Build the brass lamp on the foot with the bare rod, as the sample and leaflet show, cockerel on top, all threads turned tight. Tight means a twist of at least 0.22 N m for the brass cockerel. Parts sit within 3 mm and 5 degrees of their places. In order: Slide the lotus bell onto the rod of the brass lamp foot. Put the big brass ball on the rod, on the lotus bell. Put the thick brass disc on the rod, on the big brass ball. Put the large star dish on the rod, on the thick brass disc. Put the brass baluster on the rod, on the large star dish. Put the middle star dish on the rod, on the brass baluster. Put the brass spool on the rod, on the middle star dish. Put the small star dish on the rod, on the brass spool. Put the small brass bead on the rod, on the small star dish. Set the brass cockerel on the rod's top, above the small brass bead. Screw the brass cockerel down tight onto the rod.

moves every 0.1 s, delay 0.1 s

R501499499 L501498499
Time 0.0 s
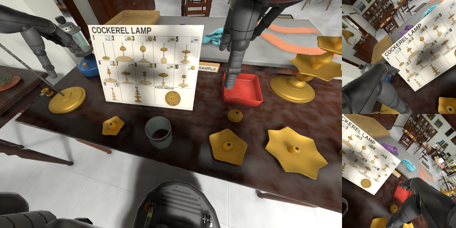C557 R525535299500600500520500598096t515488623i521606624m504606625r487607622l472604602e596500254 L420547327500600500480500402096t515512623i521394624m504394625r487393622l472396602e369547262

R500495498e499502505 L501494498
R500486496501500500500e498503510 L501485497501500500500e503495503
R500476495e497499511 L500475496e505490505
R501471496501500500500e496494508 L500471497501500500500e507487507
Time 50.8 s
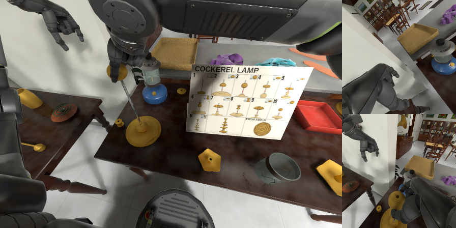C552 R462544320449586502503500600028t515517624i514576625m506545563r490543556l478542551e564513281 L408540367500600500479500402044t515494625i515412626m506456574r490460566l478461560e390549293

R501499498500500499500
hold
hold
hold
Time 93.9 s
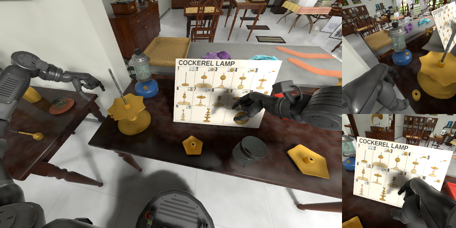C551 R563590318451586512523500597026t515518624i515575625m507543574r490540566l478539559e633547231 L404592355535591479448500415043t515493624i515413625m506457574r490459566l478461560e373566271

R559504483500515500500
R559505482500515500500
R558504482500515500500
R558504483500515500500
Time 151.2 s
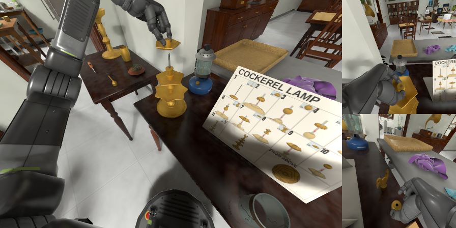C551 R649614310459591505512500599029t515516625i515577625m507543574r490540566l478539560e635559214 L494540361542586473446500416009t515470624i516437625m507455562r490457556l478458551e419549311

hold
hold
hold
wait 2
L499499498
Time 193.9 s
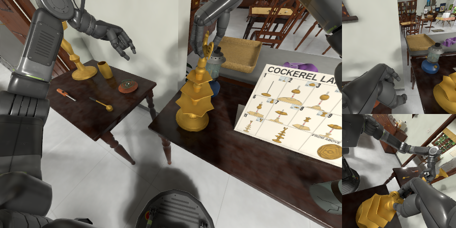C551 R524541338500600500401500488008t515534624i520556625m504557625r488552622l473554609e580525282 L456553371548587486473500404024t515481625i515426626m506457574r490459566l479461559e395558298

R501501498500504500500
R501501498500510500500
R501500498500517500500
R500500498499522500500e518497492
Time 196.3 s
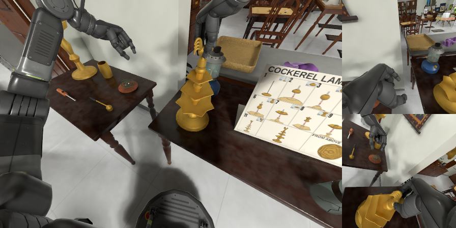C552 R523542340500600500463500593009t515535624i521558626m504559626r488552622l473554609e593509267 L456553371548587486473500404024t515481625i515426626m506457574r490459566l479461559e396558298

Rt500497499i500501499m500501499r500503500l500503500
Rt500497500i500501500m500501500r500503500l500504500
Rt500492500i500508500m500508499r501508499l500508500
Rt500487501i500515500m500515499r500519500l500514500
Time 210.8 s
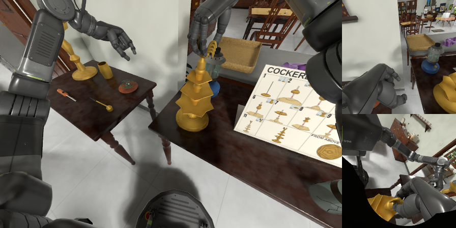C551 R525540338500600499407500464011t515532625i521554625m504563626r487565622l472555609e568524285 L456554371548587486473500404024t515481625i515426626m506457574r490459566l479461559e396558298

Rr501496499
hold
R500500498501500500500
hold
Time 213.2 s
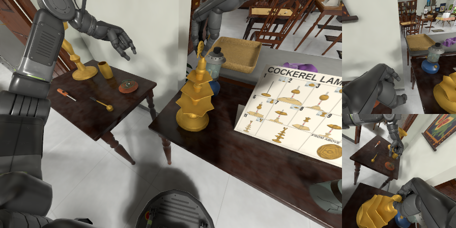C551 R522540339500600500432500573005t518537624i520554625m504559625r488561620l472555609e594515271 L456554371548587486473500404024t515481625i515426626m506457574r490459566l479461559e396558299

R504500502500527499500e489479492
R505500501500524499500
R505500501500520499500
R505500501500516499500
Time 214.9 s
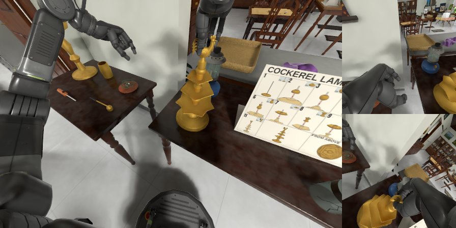C551 R521540342499600500517500599005t516537623i520554625m504560625r488561621l472555609e581499266 L456554371548587486473500404024t515481625i515426626m506457574r490459566l479461559e396558298

R506500501500526499500
R506500501500526499500
R506500501499524499500e473496503
R506500500499520499500
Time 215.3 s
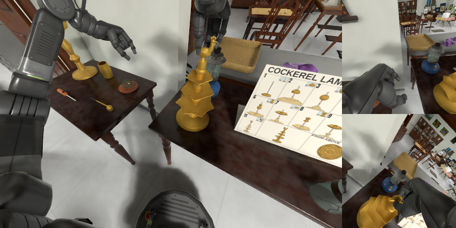C551 R521540343499600501548500588005t516537624i520554625m504559625r488561621l472555609e571497267 L456554371548587486473500404024t515481625i515426626m506457574r490459566l479461559e396558298

R506500499500516499500
R505500499500512499500
R505500498500508500500t494527488i499481491
hold
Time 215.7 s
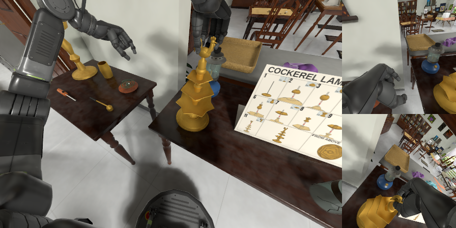C551 R522540343500600501564500577005t516536624i520553625m504559625r488561621l472555609e565496268 L456554371548587486473500404024t515481625i515426626m506457574r490459566l479461559e396558298

hold
R504500497499500499500t494528487i498483492
R504500497
hold
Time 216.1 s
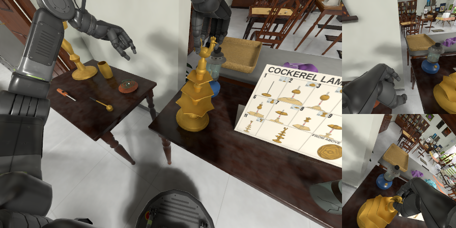C551 R522540343499600501566500575005t516536624i522553625m504559625r488561621l472555609e564496268 L456554371548587486473500404024t515481625i515426626m506457574r490459566l479461559e396558298

hold
Rt496515494i499491496m500496498r500499500
Rt501500500i500499500m500499500r500499500
Rt500499500i500501500m500501500r500501500l500501500
Rt499499500i500502500m500502500r500502500l500502500
Rt498499500i500502500m500502500r500503500l500503500
Rt498499500i500503500m500503500r500504500l500504500
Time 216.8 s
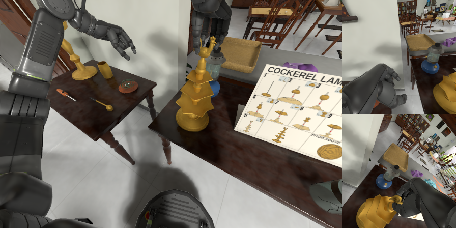C551 R522540343500600500566500576010t518533624i522554625m504561625r488562621l472555609e564496268 L456553371548587486473500404024t515481625i515426626m506457574r490459566l479461559e396558298

Rt498493499i500512500m500508500r500509500l500511500
Rt498486499i499517499m500513500r500514501l501513501
Rt498482499i499521500m500515500r500516501l500517501
Rt500483500i499519500m500517500r500518501l498520500
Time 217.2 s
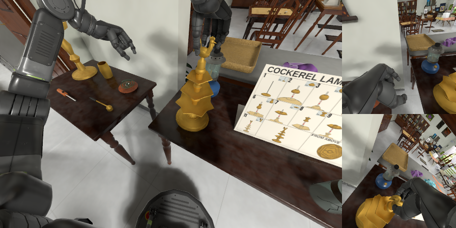C551 R522540343500600500566500575026t515526624i522565625m504569625r488571621l472566609e563496268 L456554371548587486473500404024t515481625i515426626m506457574r490459566l479461559e396558298

Rt500484500i500518500m500518500r500517500l500518499
Rt501484500i500517500m500519500r500519500l501516497
Rt500487500i500513500l502511497
Rm500505500r500506499l501506498
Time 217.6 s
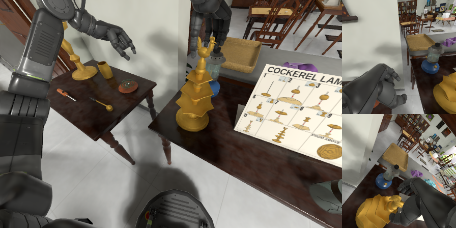C551 R522540343500600500566500575071t515504624i521590625m504592625r488594622l472589609e563496268 L456554371548587486473500404024t515481625i515426626m506457574r490459566l479461559e396558298

Rr500499499l500504498
Rr500497500l500503499
hold
Rl500501500
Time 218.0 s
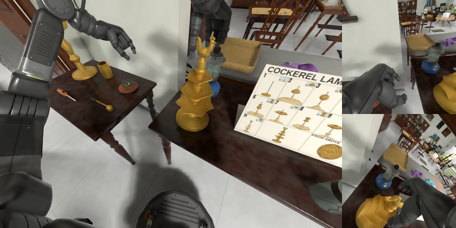C551 R522540343500600500566500575085t515496624i521597625m504597625r488599621l472597606e563496268 L456554371548587486473500404024t515481625i515426626m506457574r490459566l479461559e396558298

hold
hold
L509505497503500499500
L519512495507501497500
L528521493510501495500
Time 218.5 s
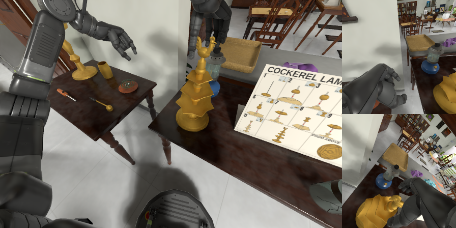C551 R522540343500600500566500575085t515496624i521597625m504597625r488598622l472598606e563496268 L457554371548587487473501404024t515481625i515426626m506457574r490459566l479461559e396559298

L533524492513502494500
L538527491514502493500
L539528491515502492500
L540529491514502492500
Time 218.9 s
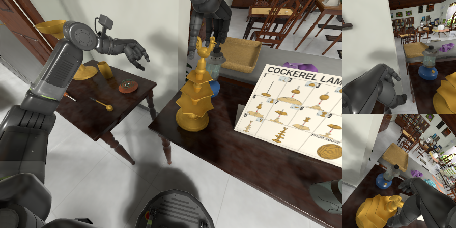C551 R522540343500600500566500576085t515496624i521597625m504597625r488598622l472598606e563496268 L471565369555583502471521407024t515481625i515426626m506457574r490459566l479461559e393568294

L539529491514502493500
R501499499 L538528492514502493500
L534526492513502493500
L527520493510501494500
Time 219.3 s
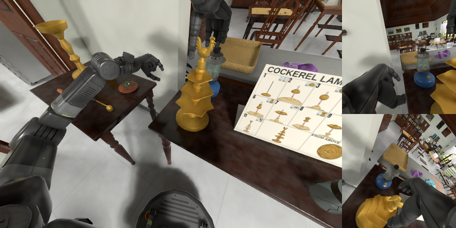C551 R522540343500600500566500575085t515496624i521597625m504597625r488598622l472598606e563496268 L486576366563576515472541413024t515481625i515426626m506457574r490459566l479461559e393580291

L520514494508501496500
L512507497
hold
hold
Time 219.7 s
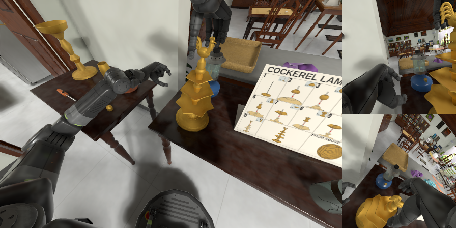C551 R522540343500600500566500575085t515496624i521597625m504597625r488598622l472598606e563496268 L493581365567571521473550418024t515481625i515426626m506457574r490459566l479461559e396587289

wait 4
Rt500496500i500504500m500505500r500504500l500503498
Rt500491499i500506500m500510500r500507500l499507496
Rr500507500
Ri500505499r500505500l499506497
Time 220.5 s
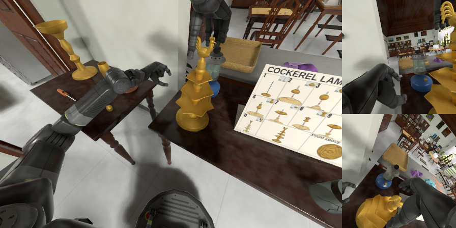C551 R522540343500600500566500575096t515490623i521602625m504604625r488603622l473600605e563496268 L493581365567571521473550418024t515481625i515426626m506457574r490459566l479461559e396588289

hold
hold
R506495504500498500500
R514489512500494500500
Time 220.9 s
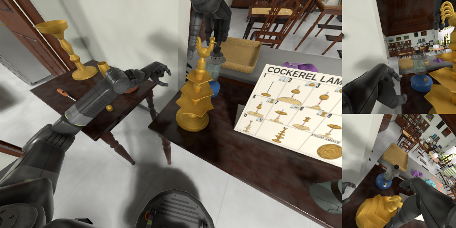C551 R522540343500600500565500576096t515487623i521606624m504607625r487607622l472604602e563496268 L493581365567571521473550418024t515481625i515426626m506457574r490459566l479461559e396588289

R514487518500489500500
R503492518500486500500
R493497516501484500500
R489499516501482500500
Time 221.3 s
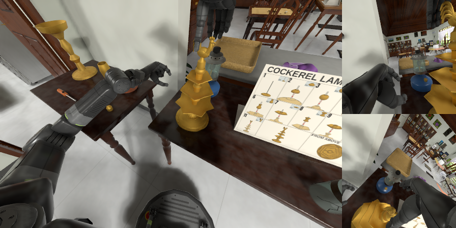C551 R525537350500600499554500584096t515487623i521606624m504607625r487607622l472604602e565498270 L493581365567571521473550418024t515481625i515426626m506457574r490459566l479461559e396588289

R491498517501481500500
R495499517500481500500e499510508
R498499516500481501500e502509507 Le499497501
R501500514500482501500t501502501
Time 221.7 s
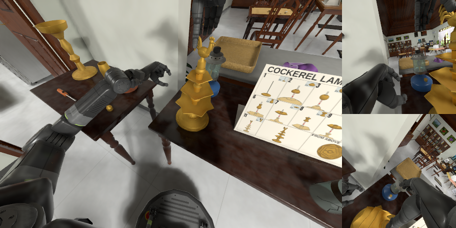C551 R522536357501600500530500595096t515486622i521606624m504607625r488607622l472604602e565502273 L493581365567571521473550418024t515481625i515426626m506457574r490459566l479461559e396587289

R503499511501482501500
R505499508501482500500 L501499498
R506498505501481500500
R507499502500481500500t499502501
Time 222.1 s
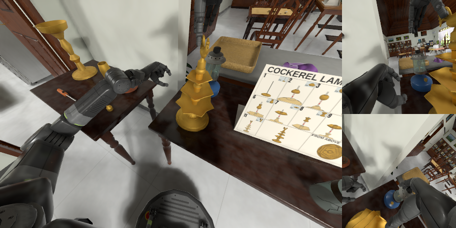C551 R522537362500600500506500600096t517487623i521606624m504607625r488607622l472604602e568505275 L493581365567571521473550418024t515481625i515426626m506457574r490459566l479461559e396587289

R507499498500481500500t498502500
R507499494500481500500
R506499490500481501500t495500500
R505499487500481501500t495498499
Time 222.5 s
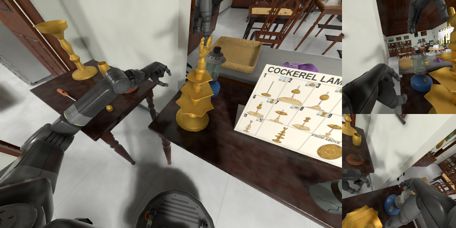C551 R524537361501600500480500598096t517491624i521606624m504607625r488607622l472604602e574509276 L493581365567571521473550418024t515481625i515426626m506457574r490459566l479461559e396587289

R503499484500481500500t496497499e517505497
R501499482500481500500e516504496
R497498480500481500500t498496499
R495498479500481501500t499496499
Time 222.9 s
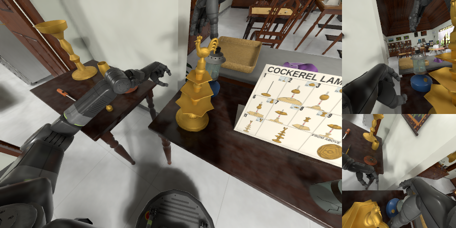C551 R525537355500600500456500590096t513490623i521606624m504607625r488607622l472604602e581511275 L493581365567571521473550418024t515481625i515426626m506457574r490459566l479461559e396587289

R493499480500482500500t501496498 L501499499
R492500482499484500500
R491499485499487500500t503498499
R492499488500490501500
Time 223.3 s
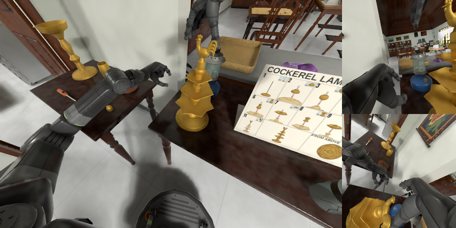C551 R522537349501600500436500577096t512486622i521606624m504607625r488607622l472604602e585514274 L493581365567571521473550418024t515481625i515426626m506457574r490459566l479461559e396587289

R495499492500494501500t504499501
R498499495t504500501
Rt504500501
R500499498500500500500t504500500
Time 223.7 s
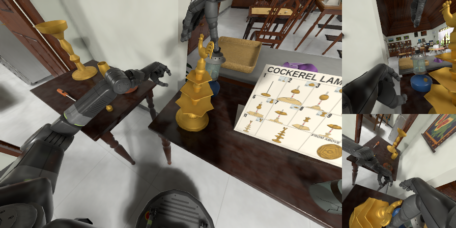C551 R520537346500600500431500572096t514487623i521606624m504607625r488607622l472604602e586515275 L493581365567571521473550418024t515481625i515426626m506457574r490459566l479461559e396587289

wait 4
Rt501500500
hold
hold
hold
Rt500501500
hold
Rt500501500
Rt500501500
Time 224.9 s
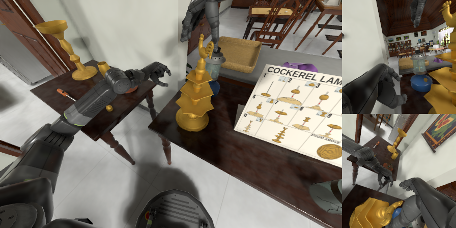C551 R520537346500600500430500572096t515490623i521606624m504607625r488607622l472604602e586515275 L493581365567571521473550418024t515481625i515426626m506457574r490459566l479461559e396587289

Rt500502500
hold
Rt501502501
Rt500499501
Rt500500501
Rt500499500
Rt500504501i500499500m500499500r500499500l500499500
R501499498500498500500t500510501i500493501m500493500r500493500l501495503
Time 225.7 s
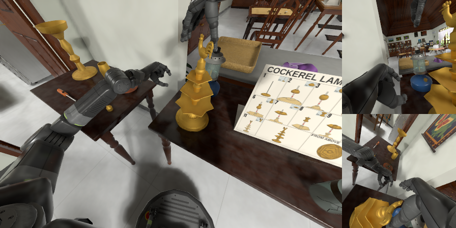C551 R520537346500600500430500572096t515489623i521606624m504607625r488607622l472604602e586515275 L493581365567571521473550418024t515481625i515426626m506457574r490459566l479461559e396587289

R501500498500495500500t500515501i500488501m500488500r500488500l501492504
R502500497501492500500t501513500i500485501m500488500r500489500
R502500497501491500500t500511500i500487500m500488500r500489500l500493503
R503499496500492500500t500512500i500488500m500488500r500489500l500493503
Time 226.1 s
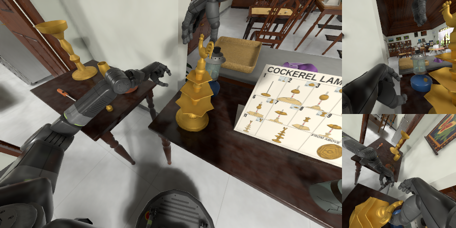C551 R520537346500600500425500566073t515505624i521591625m504594625r488594622l473596606e586516276 L493581365567571521473550418024t515481625i515426626m506457574r490459566l479461559e396587289

R502500496500492500500t500507500i500488500m500488500r500489500l500492503
R502500496500492500500t500506500i500495500m500489500r500489500l500491502
R502500497500491500500t500503500i500495500m500495500r500495500l500491500e497502503
R502499497500491500500t500503500i500498500m500497500r500496500l500497500
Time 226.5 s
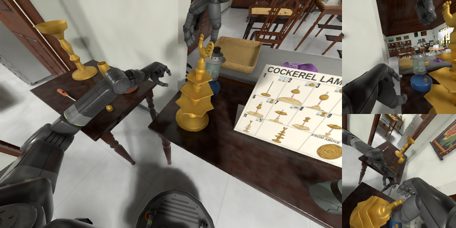C551 R521537345500600500418500558051t515514624i521579625m504579625r488580622l473585610e586518277 L493581365567571521473550418024t515481625i515426626m506457574r490459566l479461559e396587289

R502499497500492500500i500497500l500496499
R502500496500492500500t500499500i500499500r500499500l500501500
R503500496500492500500t500502500i500498500m500499500r500499500l500497500
R502500497500491500500t500501500i500501500
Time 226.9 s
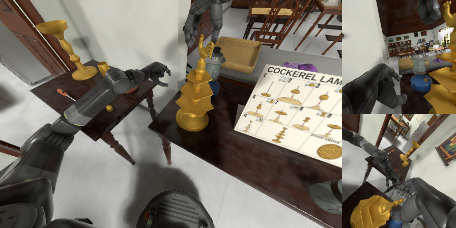C551 R521537344500600500413500549047t515516624i521577625m504578625r488578622l473581609e586519277 L493581365567571521473550418024t515481625i515426626m506457574r490459566l479461559e396587289

R502499497500491500500t500501500i500501500l500498500
R502500497500492500500i500501500
R503500496500492500500
R502500496500492501500
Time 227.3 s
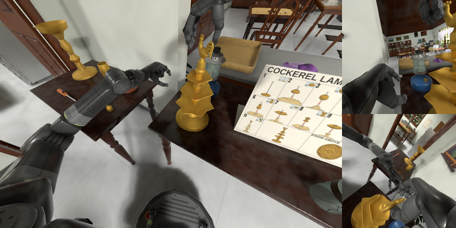C551 R522538344500600500407500537046t515516624i521577625m504577625r488578622l472580609e585520279 L493581365567571521473550418024t515481625i515426626m506457574r490459566l479461559e396587289

R502499496500491501500
R502500496500491500500
R502500497500491500500
R502500497500492500500
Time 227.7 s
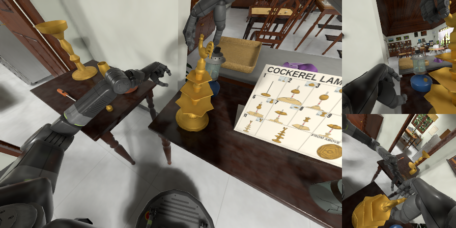C551 R522538343500600500403500526046t515516624i521577625m504577625r488578622l472580609e584522280 L493581365567571521473550418024t515481625i515426626m506457574r490459566l479461559e396587289

R502500496500492500500
R502500496500492500500
R502499496500492500500
R502499497500491500500
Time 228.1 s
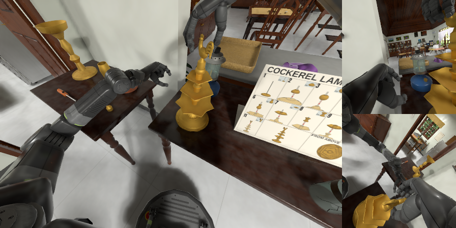C551 R522539342500600500401500515046t515516624i521577625m504577625r488578622l472580609e582523281 L493581365567571521473550418024t515481625i515426626m506457574r490459566l479461559e396587289

R502499496500491500500
R502500497500491500500
R502500497500492500500
R502500496500492500500
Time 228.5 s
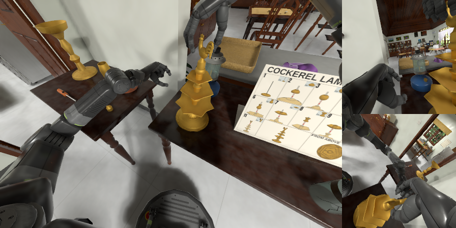C551 R523539341500600500400500504046t515516624i521577625m504577625r488578622l472580609e579524282 L493581365567571521473550418024t515481625i515426626m506457574r490459566l479461559e396587289

R503500496500492500500
R502500496500491500500e492498502
R502500497500491500500
R502499496500492500500
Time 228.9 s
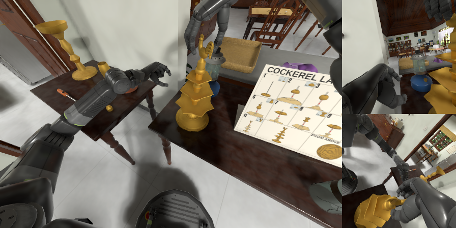C551 R524539340500600500400500491046t515516624i521577625m504577625r488578622l472580609e577524283 L493581365567571521473550418024t515481625i515426626m506457574r490459566l479461559e396587289

R503500496500492500500
R502500496500492500500
R502500497500491500500
R502500496500491500500
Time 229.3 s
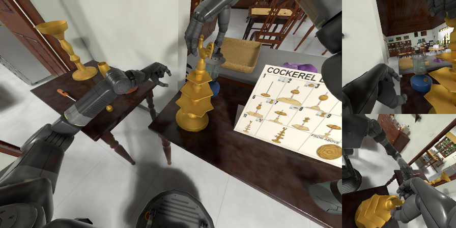C551 R524540340500600500402500482046t515516624i521577625m504577625r488578622l472580609e574524284 L493582365567571521473550418024t515481625i515426626m506457574r490459566l479461559e396587289

R502500496500492500500
R502500496500492500500
R502500496500492500500
hold
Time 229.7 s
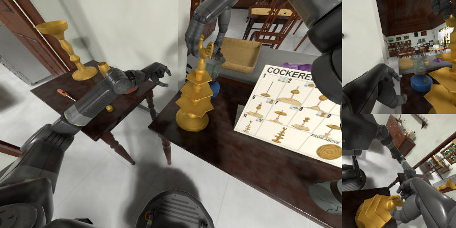C551 R525540339500600500405499469046t515516624i521577625m504577625r488578622l472580609e571524285 L493582365567571521473550418024t515481625i515426626m506457574r490459566l479461559e396587289

hold
R501499498500499499500
hold
hold
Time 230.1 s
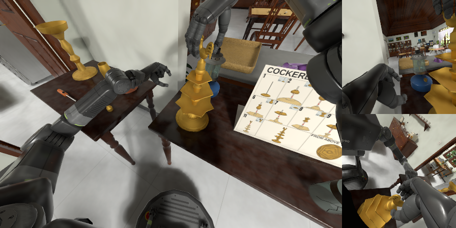C551 R525540339500600500406500466046t515516624i521577625m504577625r488578622l472580609e569524285 L493582365567571521473550418024t515481625i515426626m506457574r490459566l479461559e396587289

hold
Rt500504500i500496500m500496500r500496500l500497500
Rt500505500i500495500m500495500r500494500l500496500
Rt500505500i500495500m500495500l500496500
Rt500504500i500495500m500495500r500494500l500496500
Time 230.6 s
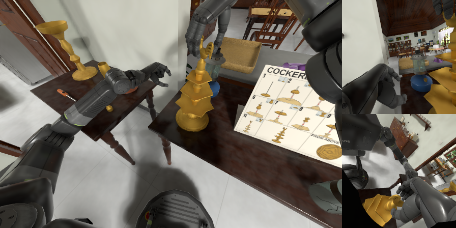C551 R525540339500600500406500465040t515519625i521574625m504574625r488574622l472577609e568524285 L493582365567571521473550418024t515481625i515426626m506457574r490459566l479461559e396587289

Rt500504500i500495500m500495500r500494500l500495500
Rt500504500i500495500m500495500r500494500l500495500
Rt500505500i500495500m500495500r500494499l500495500
Rt500505500i500495500m500495500r500494500l500495500
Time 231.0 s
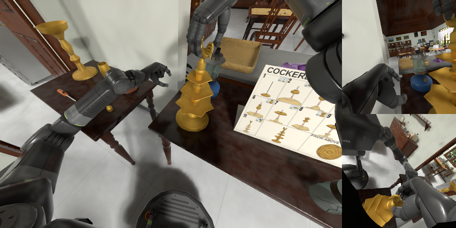C551 R525540339500600500406500466030t515523625i521569625m504569625r488568622l472573609e568524285 L493582365567571521473550418024t515481625i515426626m506457574r490459566l479461559e396587289

Rt500505500i500495500m500495500r500494500l500495500
Rt500505500i500495500m500495500r500495500l500495500
Rt500505500i500495500m500495500r500494500l500494500
Rt500505500i500494500m500494500r500499499l500494500
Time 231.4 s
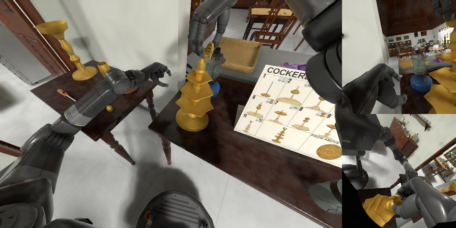C551 R525540339500600500406500466017t515530625i521562626m504562626r488561622l472566609e568524285 L493582365567571521473550418024t515481625i515426626m506457574r490459566l479461559e396587289

Rt500505500i500494500m500500499r500500499l500494500
Rt500500499i500494499m500501499l500494500
Rt500500499i500495500l501494500
Rt501511497i499495498m500494499r500498499
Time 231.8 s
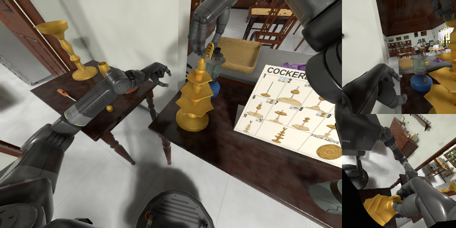C551 R525540339500600500406500465011t515533625i521556626m504561625r487561622l472558609e568524285 L493582365567571521473550418024t515481625i515426626m506457574r490459566l479461559e396587289

Rt502524492i499488495m501491498r500497499
Rt504534485i498482491m501489496r501496499
Rt503530486i499484492
Rt504531485i500482491m500488494r501496499
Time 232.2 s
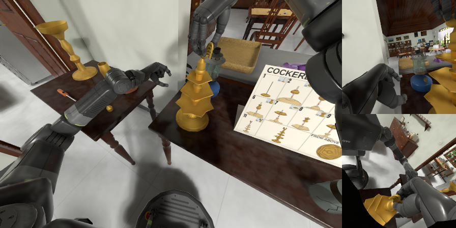C551 R525540338500600499406500465007t515536624i520556626m504560626r487560621l473554609e568524285 L493582365567571521473550418024t515481625i515426626m506457574r490459566l479461559e396587289

Ri502479490m500489495r500497499
Rt502529486
hold
hold
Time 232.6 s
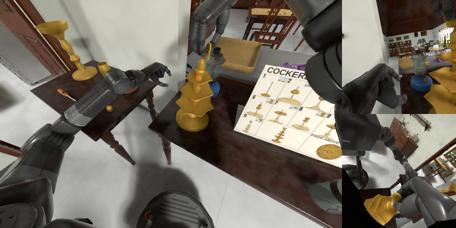C551 R525540339500600499406500465005t517537624i522556626m504559625r488557621l473554609e568524285 L493582365567571521473550418024t515481625i515426626m506457574r490459566l479461559e396587289

R502499498501503500500
R501499498501507500500
R501499498500513500500t500530485i497481491
R500499498500517500500
